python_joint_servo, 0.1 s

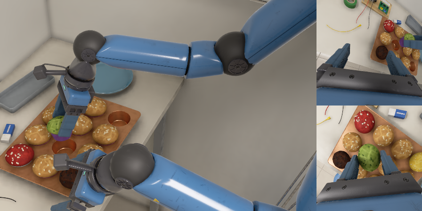R joints -20 33 64 8 -76 158, 658 24 117, 28 24 -93, 66 -75 0, 56. L joints 4 -7 117 10 -68 -172, 534 211 155, 68 -12 -73, 11 -96 26, 94. Torso joints 706. Camera 196 699 917, 23 -70 -68, -94 -35 5
right.servo_j([-0.345, 0.576, 1.109, 0.138, -1.332, 2.759])
right.gripper.move(0.056)
left.servo_j([0.073, -0.121, 2.037, 0.181, -1.182, -3.008])
left.gripper.move(0.094)
torso.move(0.706)

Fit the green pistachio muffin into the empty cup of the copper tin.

right.servo_j([-0.343, 0.575, 1.087, 0.143, -1.312, 2.745])
right.gripper.move(0.054)
left.servo_j([0.073, -0.121, 2.036, 0.181, -1.182, -3.009])
